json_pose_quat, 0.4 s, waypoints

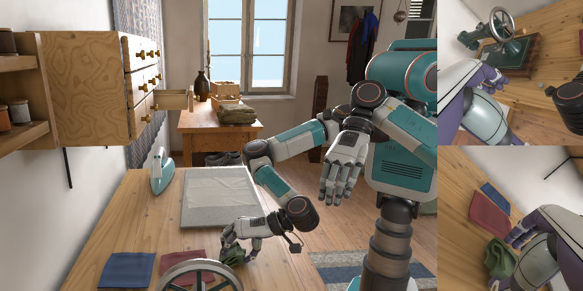R 604 -294 31, 15 -39 -91, 58 -71 40, 51, tips 15 8 122, 21 73 123, 4 74 123, -12 75 120, -28 88 104. L 514 -78 265, 0 0 -100, -100 0 0, 93, tips 15 10 122, 21 -103 119, 4 -105 123, -13 -106 119, -28 -102 98. Camera 1149 123 570, -72 -62 -31, -65 76 0
{"right": {"position": [0.604, -0.294, 0.031], "rotation": [0.215, 0.924, 0.316, 0.008], "gripper": 0.051, "thumb": [0.015, 0.008, 0.122], "index": [0.021, 0.073, 0.123], "middle": [0.004, 0.074, 0.123], "ring": [-0.012, 0.075, 0.120], "little": [-0.028, 0.088, 0.104]}, "left": {"position": [0.514, -0.078, 0.265], "rotation": [0.002, -0.708, 0.706, 0.002], "gripper": 0.093, "thumb": [0.015, 0.010, 0.122], "index": [0.021, -0.103, 0.119], "middle": [0.004, -0.105, 0.123], "ring": [-0.013, -0.106, 0.119], "little": [-0.028, -0.102, 0.098]}}

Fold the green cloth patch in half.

{"right": {"position": [0.603, -0.293, 0.054], "rotation": [0.204, 0.926, 0.318, 0.003], "gripper": 0.036, "thumb": [0.016, 0.022, 0.121], "index": [0.021, 0.069, 0.123], "middle": [0.004, 0.071, 0.123], "ring": [-0.012, 0.072, 0.120], "little": [-0.028, 0.078, 0.108]}, "left": {"position": [0.515, -0.078, 0.265], "rotation": [0.001, -0.708, 0.706, 0.001]}}
